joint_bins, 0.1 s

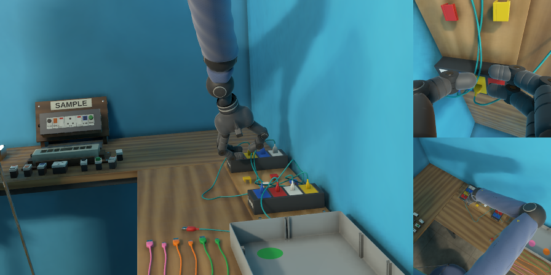R joints 88 21 -123 94 -29 -18 -10, 840 56 80, 36 35 -87, -92 28 -27, 15, tips 0 -20 158, 15 18 160, -15 18 160. Torso joints 867. Base. Camera 338 -1481 537, 23 94 -24, 96 -26 -6

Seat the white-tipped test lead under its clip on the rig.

127 128 128 122 128 141 124 26 128 128 128 128 128 128 128 128 128 128 128 128 128
